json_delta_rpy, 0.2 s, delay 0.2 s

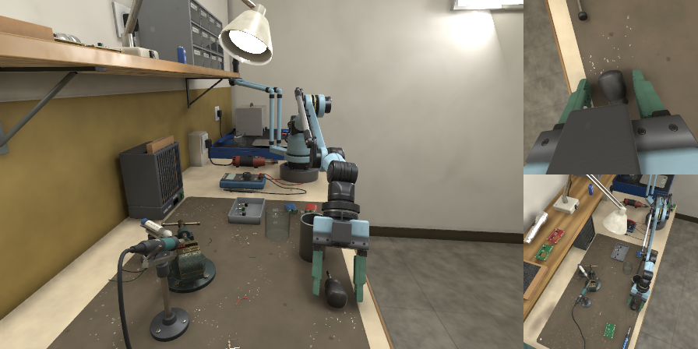R 442 518 22, 44 36 -82, 63 -77 0, 60. Camera 789 742 367, -59 -74 -32, -78 63 0

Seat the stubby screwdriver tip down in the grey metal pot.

{"arm": {"position": {"x": -0.6, "y": 0.3, "z": 0.1}, "grip": 0.00}}
